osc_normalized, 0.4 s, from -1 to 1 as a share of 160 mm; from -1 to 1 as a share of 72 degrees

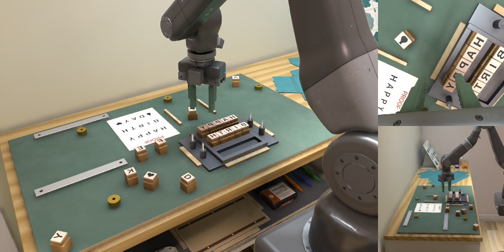R 537 0 99, 0 0 -100, -84 -55 0, 42. Base. Camera -143 423 528, 74 -42 -52, -51 -86 -3

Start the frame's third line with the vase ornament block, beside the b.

[0.443, -0.097, -0.083, -0.001, -0.003, 0.400, 0.23, 0.000, 0.000, 0.000]
